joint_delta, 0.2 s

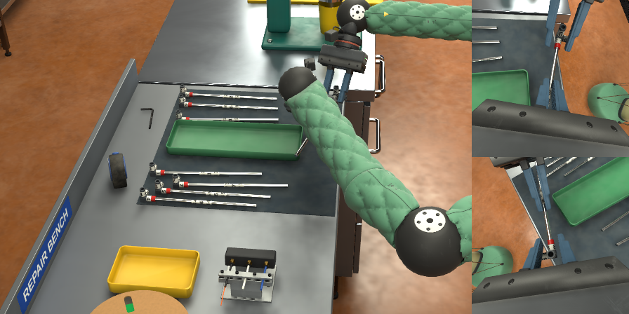R joints 77 -15 -67 42 -82 80 -66, 857 428 978, -29 57 -77, 89 45 0, 31. L joints 59 70 -56 92 -71 67 -49, 816 508 970, 28 -57 -77, -89 -46 1, 7. Torso joints 652. Camera -307 1536 1990, 66 -46 -60, -60 -80 -5

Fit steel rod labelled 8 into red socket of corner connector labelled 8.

R508513504522503505518500 L500502500501500499502493
